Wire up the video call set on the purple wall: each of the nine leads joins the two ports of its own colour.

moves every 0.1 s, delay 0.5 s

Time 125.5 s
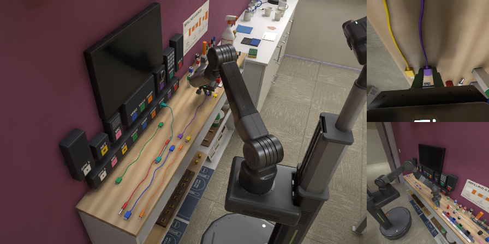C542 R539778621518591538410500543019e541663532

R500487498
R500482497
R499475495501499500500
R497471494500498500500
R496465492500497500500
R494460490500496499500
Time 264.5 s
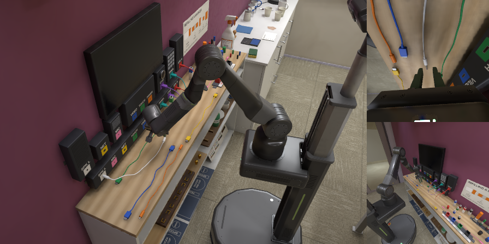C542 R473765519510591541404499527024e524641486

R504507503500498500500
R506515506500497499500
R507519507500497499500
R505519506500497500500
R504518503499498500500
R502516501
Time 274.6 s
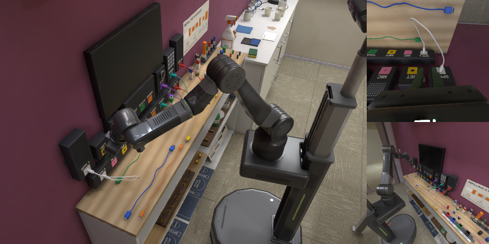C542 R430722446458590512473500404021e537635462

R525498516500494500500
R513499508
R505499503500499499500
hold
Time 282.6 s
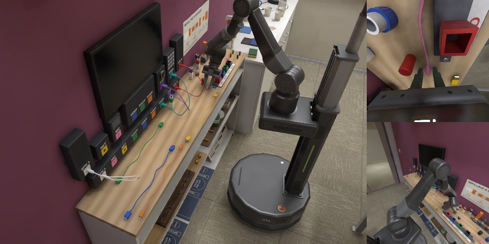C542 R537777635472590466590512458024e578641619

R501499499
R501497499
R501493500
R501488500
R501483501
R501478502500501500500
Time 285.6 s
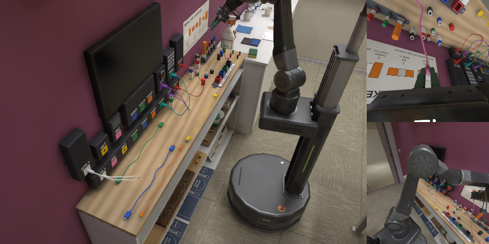C542 R543701690435576492511499401011e613621613

R515460531501513501500
R517460524501511501500
R519462517500509501500
R521465508500508501500
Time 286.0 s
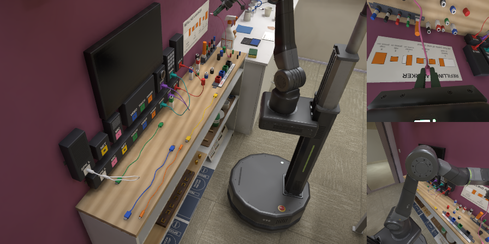C542 R549686708431572509487500401011e616621616

R522469501501507500500
R521473495501505500500
R520478493500504500500
R519484490500503500500
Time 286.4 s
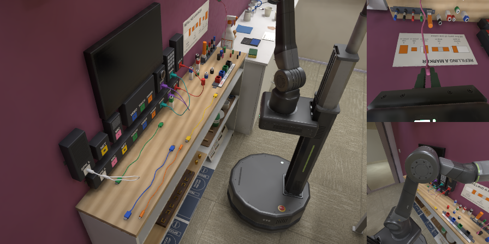C542 R556670721433571521469500405011e618622617

R518489488500502500500
R515493486
R512497486
R508499489
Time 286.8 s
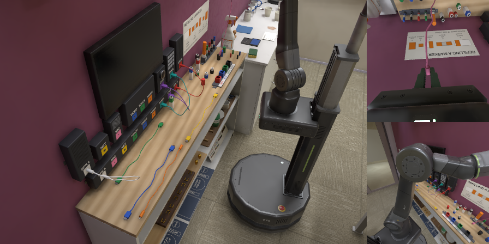C542 R565657722435570528461500408011e622619614

R505499493
hold
R501500498
hold
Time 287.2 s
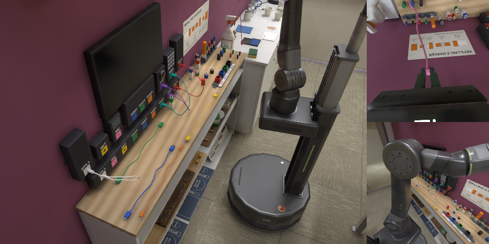C542 R572653717435570530458500409011e625617608

R500499498
hold
hold
hold
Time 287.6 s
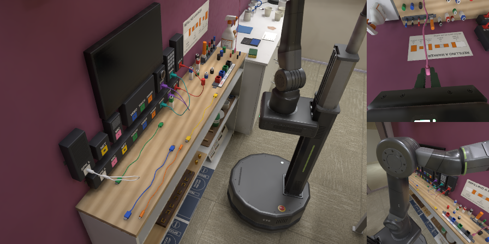C542 R574653715435571529458500409011e627615605

B500502500
B502508500
B504518500
B505529500
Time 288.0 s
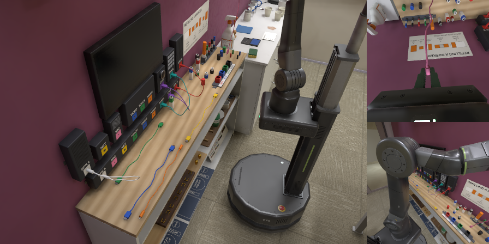C542 R574653715436571529458500409011e627615605

B507538500
B509546500
B510553500
B511559500
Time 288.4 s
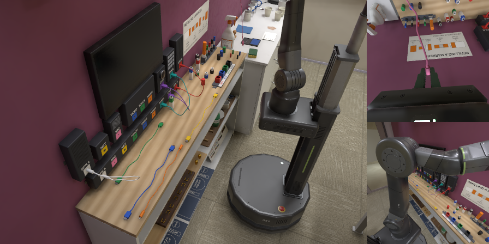C542 R573653713435571529458499409011e626615604

B512563500
B512566500
B512567500
B513567500
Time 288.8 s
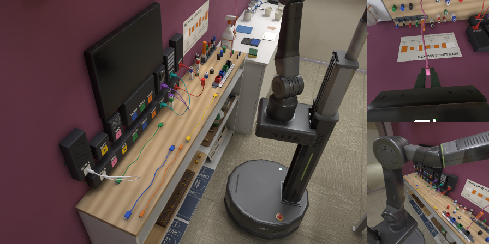C542 R565653697435571529458500409011e620615589

B513565500
B512562500
B510557500
B509552500
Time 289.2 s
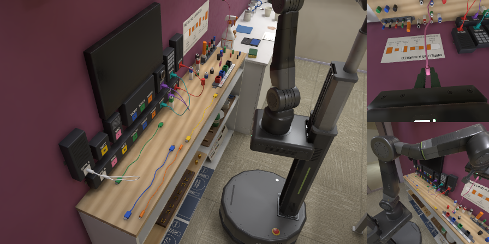C542 R553653671436571529458500409011e608615565

B508544500
B507536500
B505526500
B503516500
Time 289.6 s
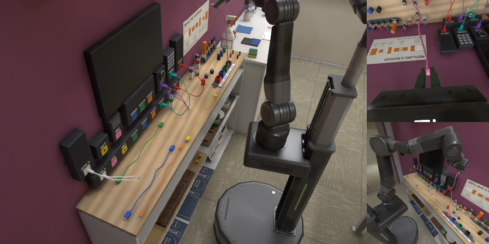C542 R541653646436571529458500409011e596615539

B502506500
hold
hold
hold
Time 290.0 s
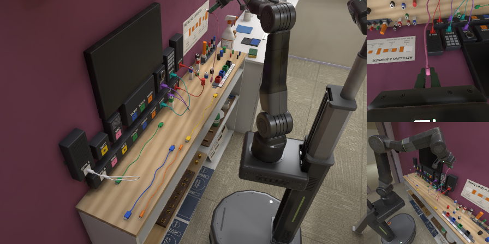C542 R534653629436571530458500409011e588615521

hold
hold
hold
hold
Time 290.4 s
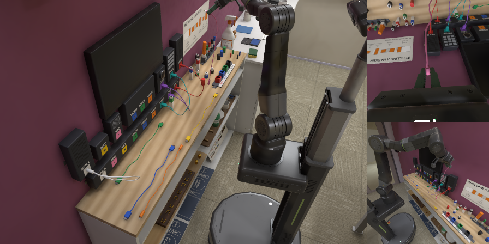C542 R532653627436571529458500409011e586615517

hold
hold
hold
hold
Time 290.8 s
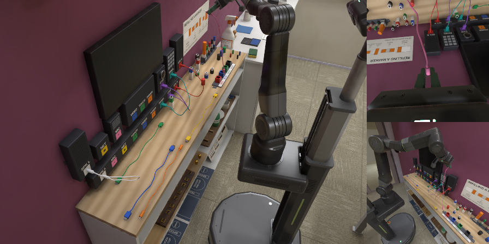C542 R532653627436571529458500409011e586615517

hold
hold
hold
hold
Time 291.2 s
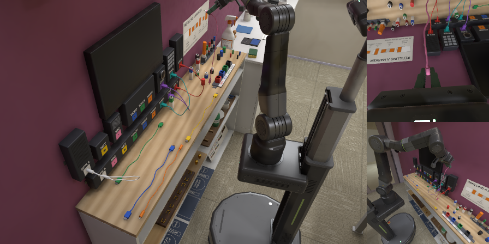C542 R532653627436571529458500409011e586615517

R500499497500500499500
R499499496499499498500
R498500493499498497500
R497501490498498496500
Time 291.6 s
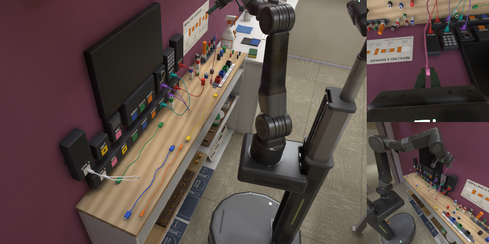C542 R532653627436571529458500409011e586615517

R496500486498497494500
R495500483497495493500
R493501479497493492500
R492501475497492491500
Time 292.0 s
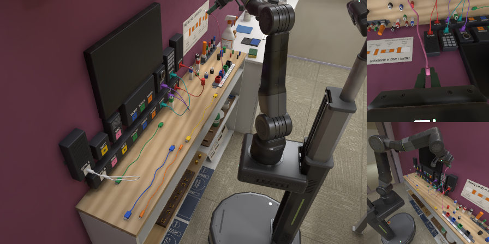C542 R532653626437572528459500409011e585615517

R489500468497491490500
R487500463498489491500
R485500459498487492500
R485500456498486493500
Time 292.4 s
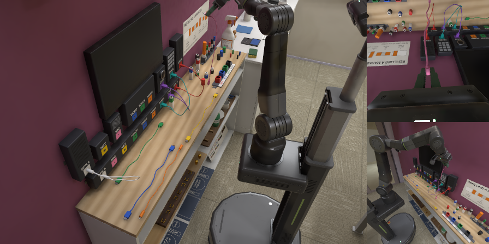C542 R530653621441577523463500407011e584615516

R484501453499485494500
R482500451500485495500
R479499450500485497500
R477499451500484499500
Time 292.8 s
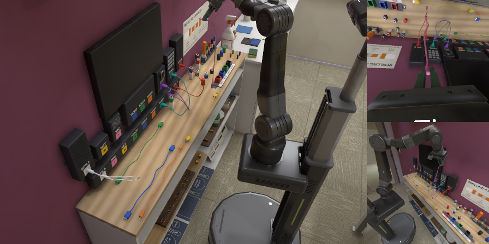C542 R525654607451586511479500402011e582614512

R474499453500484500500
R472499455499486500500
R468499459499487500500
R465500463500488500500
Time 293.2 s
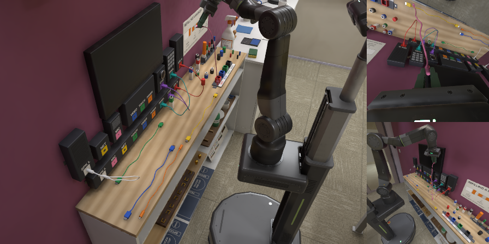C542 R519655589457590501498500400011e583613504

R462500468500490500500
R461499472500491500500
R462499477500493501500
R465500481500494501500
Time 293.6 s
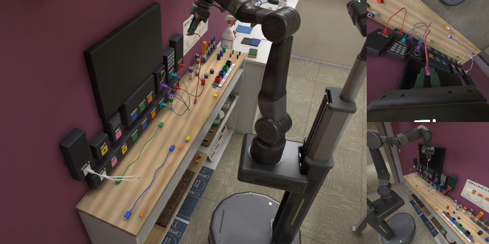C542 R506654567459591491522500403011e584612498

R470500485499495500500
R473499489499497500500
R478499492500498501500
R484499493500498501500
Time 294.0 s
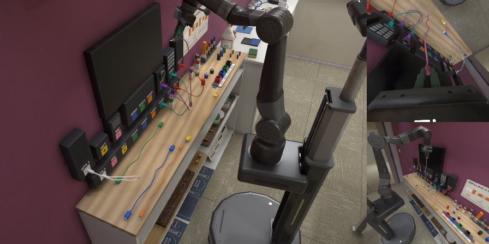C542 R489654554461591485537500407011e579612498

R490499495
R494499497500499500500
hold
hold
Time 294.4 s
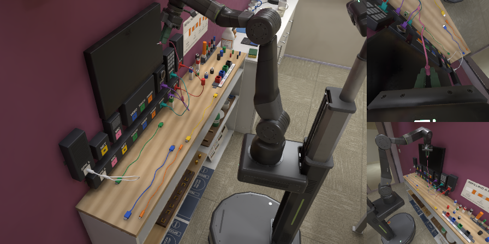C542 R476655549462591482542500409011e570614500

hold
hold
hold
R502499500
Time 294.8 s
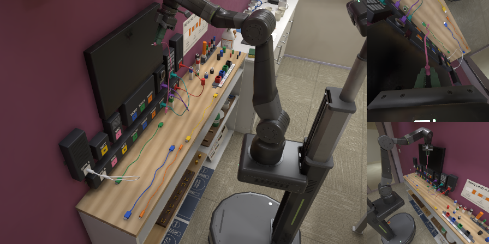C542 R471655547462591481544500410011e566615501

hold
hold
hold
hold
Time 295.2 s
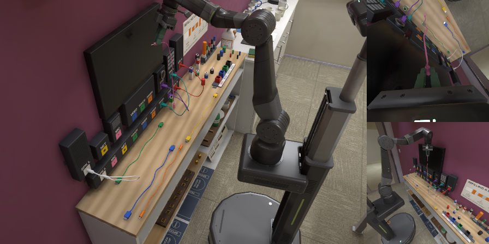C542 R471655547462591481544500410011e566616501

hold
hold
hold
hold
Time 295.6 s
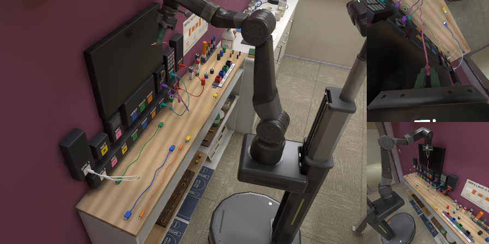C542 R472655547462591481544500410011e566615501

hold
hold
hold
hold
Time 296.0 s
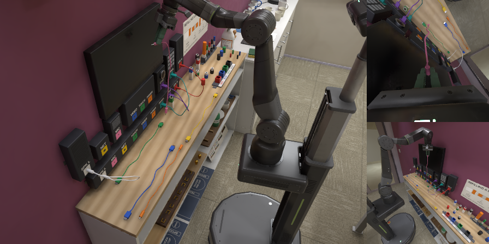C542 R472655547462591481544500410011e566615501

hold
hold
hold
hold
